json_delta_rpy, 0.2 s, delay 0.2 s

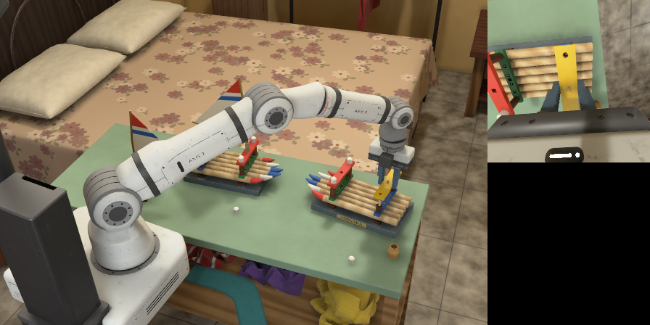R 630 -464 128, 0 0 -100, -7 -100 0, 29. Camera -648 -779 1154, 69 42 -59, 48 -87 -6

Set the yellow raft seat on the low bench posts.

{"arm": {"position": {"x": -0.8, "y": -0.1, "z": -5.2}, "grip": 0.00}}
